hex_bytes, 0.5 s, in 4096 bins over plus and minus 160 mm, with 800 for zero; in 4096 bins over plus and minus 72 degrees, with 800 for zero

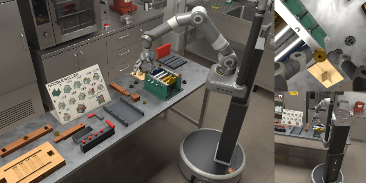R 82 1095 1775, 0 100 0, -100 0 -3, 28, tips 0 -27 176, 30 96 176, 0 24 178, -30 96 175. Base. Camera 2115, 0 59 81, 100 -1 0

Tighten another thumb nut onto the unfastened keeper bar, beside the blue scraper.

81B7F87F880080030ECCC80080080080091573D80080D80080091F742800800800
